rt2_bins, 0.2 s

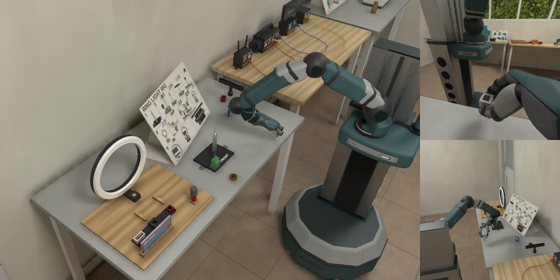R 228 -352 70, -63 14 -76, 13 99 7, 20, tips 15 27 124, 21 62 125, 4 62 125. Base. Camera 1512 162 1148, -63 -43 -65, -59 81 3

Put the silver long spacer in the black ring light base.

0 130 126 129 122 131 124 241 128 128 128 128 128 128 128 128 128 128 128 128
